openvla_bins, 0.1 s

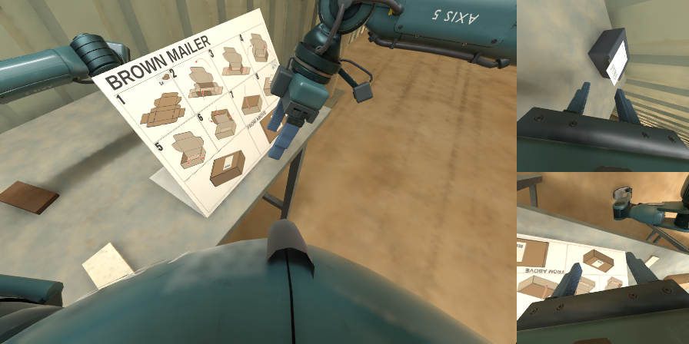R 31 -65 386, -37 68 63, -1 68 -73, 80. L -365 -269 590, -27 -24 93, 7 -97 -23, 46. Base. Head 6 51. Camera 1257, 0 -63 -78

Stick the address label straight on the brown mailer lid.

128 128 128 128 128 128 185 127 118 138 140 129 95 107 128 128 128 128 128
